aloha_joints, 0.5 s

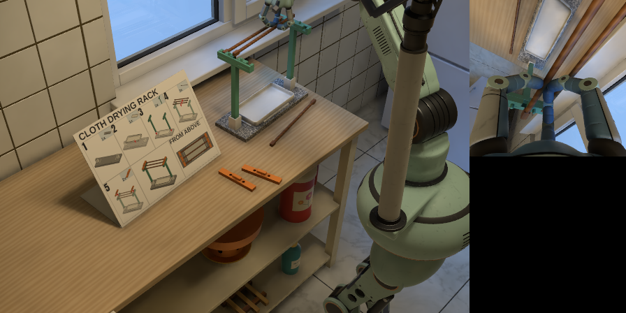R joints 15 37 66 4 68 -19, 613 -153 306, 10 2 -99, 99 3 10, 5, tips 0 -17 132, 6 4 132, -6 4 132. Torso joints 317. Base. Camera -475 1180 1289, 51 -54 -67, -72 -69 0
[0.268, 0.644, 1.151, 0.077, 1.182, -0.325, 0.03, 0.000, -0.017, 0.132, 0.006, 0.004, 0.132, -0.006, 0.004, 0.132, 0.317, 0.000, 0.000, 0.000]

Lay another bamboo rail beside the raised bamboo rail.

[0.285, 0.650, 1.163, 0.114, 1.175, -0.363, 0.00, 0.000, -0.012, 0.129, 0.001, 0.000, 0.128, 0.000, 0.001, 0.128, 0.317, 0.000, 0.000, 0.000]
